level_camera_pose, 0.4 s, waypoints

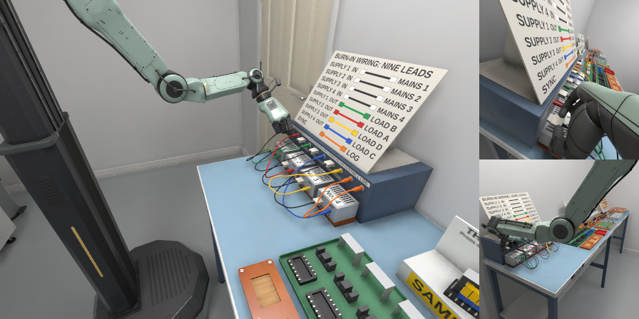R 180 435 901, 31 95 10, 35 -2 -94, 8, tips 22 37 129, 24 74 131, 8 54 76, -14 51 67. Base. Camera 547, -2 53 85, 100 4 0
R545609475531595510535498406008t500500500i500500500m500500500r500500500 B500500500

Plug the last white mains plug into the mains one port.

R547609476530595510536498407000t503521489i505478486r500499500
